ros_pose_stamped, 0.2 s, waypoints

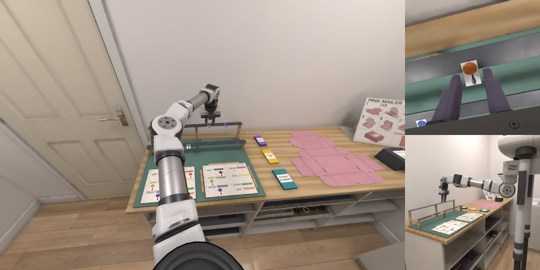R 945 -97 1007, 20 -1 -98, 2 -100 1, 29. Base. Camera 255 -6 1477, 78 -5 -63, -7 -100 0
pose: {position: {x: 0.9447, y: -0.0974, z: 1.0065}, orientation: {x: 0.995, y: 0.010, z: 0.098, w: 0.005}}
gripper: {position: 0.0286}
base: {forward: 0.0000, left: 0.0000, turn_left: 0.000}

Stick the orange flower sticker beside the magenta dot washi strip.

pose: {position: {x: 0.9448, y: -0.0964, z: 0.9965}, orientation: {x: 0.995, y: 0.010, z: 0.098, w: 0.005}}
gripper: {position: 0.0256}
base: {forward: 0.0000, left: 0.0001, turn_left: 0.000}
